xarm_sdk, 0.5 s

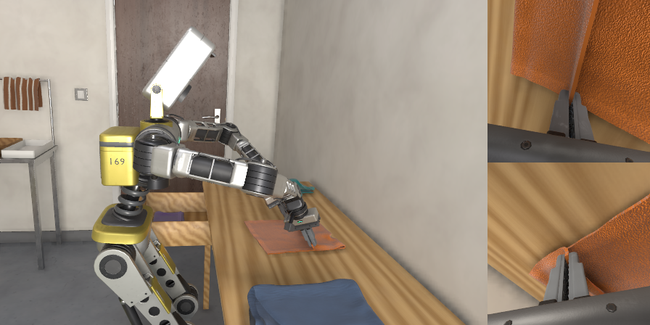R 573 -82 801, 47 6 -88, -81 44 -40, 3. L 542 163 800, 47 5 -88, -87 -10 -47, 3. Base. Camera 171 -1209 1363, 13 96 -24, 99 -12 5
right.set_servo_cartesian([573.0, -81.8, 801.3, -155.7, 14.5, -112.0])
right.set_gripper_position(26)
left.set_servo_cartesian([541.7, 162.9, 800.0, -151.7, 0.0, -83.5])
left.set_gripper_position(21)
base.move(0.0, 0.0, 0.0)

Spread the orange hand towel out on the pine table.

right.set_servo_cartesian([580.3, -80.0, 801.4, -155.6, 14.6, -110.6])
right.set_gripper_position(0)
left.set_servo_cartesian([542.8, 166.4, 800.2, -152.2, 0.2, -81.4])
left.set_gripper_position(0)
